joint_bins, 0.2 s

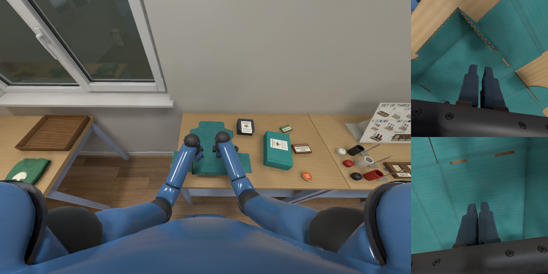R joints -17 14 85 -1 -95 -73, 518 -87 82, 7 0 -100, -100 1 -7, 7. L joints -22 9 97 1 -101 -31, 479 52 117, 8 -6 -100, 79 61 3, 11. Torso joints 825. Base. Head 0 55. Camera 103 0 890, 57 0 -82, 0 -100 0

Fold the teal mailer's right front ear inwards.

131 109 167 125 115 124 14 121 143 105 125 131 186 102 128 128 128 128 128 128
